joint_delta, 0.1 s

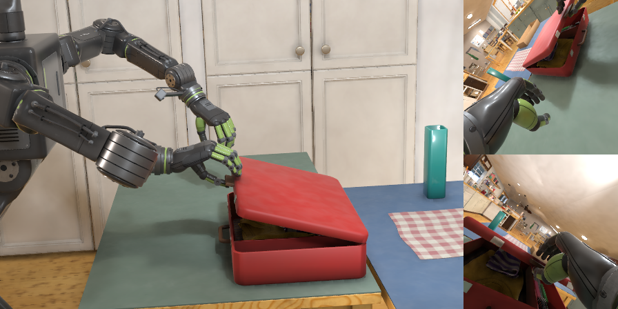R joints 69 33 -109 124 -24 -97 105, 489 -78 175, 73 0 -68, 68 -1 73, 23, tips 15 27 124, 21 66 125, 4 65 125, -12 67 122, -27 69 109. L joints 104 71 -123 115 78 -30 6, 457 256 145, 8 -1 -100, -75 66 -6, 30, tips 15 -24 124, 21 -69 125, 4 -70 125, -12 -70 122, -28 -72 109. Torso joints 418. Base. Camera 456 -1635 672, 2 96 -28, 100 -4 -5

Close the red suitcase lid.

R484497490489472497510499t500502500i500500500m500499500r500500499l500501499 L500500500500500500500501t500500500i500499500m500500500r500500500l501500500 B500500500
